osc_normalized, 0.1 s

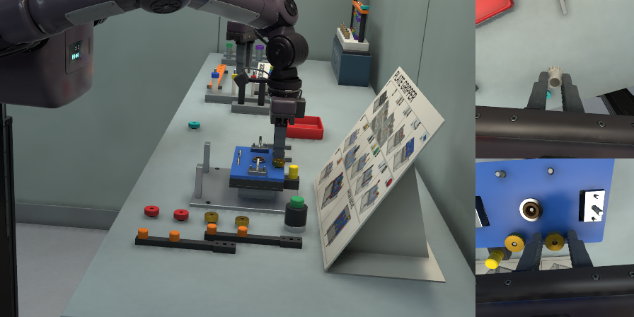R 564 -17 82, 0 0 -100, -12 99 0, 33. L 441 305 183, 0 0 -100, -35 -94 0, 17. Base. Camera 653 -1411 525, -12 94 -32, 99 14 6

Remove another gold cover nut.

[-0.002, 0.000, 0.000, -0.001, 0.002, -0.336, 0.40, 0.000, 0.000, 0.000, 0.000, 0.000, 0.000, 1.00, 0.000, 0.000, 0.000]
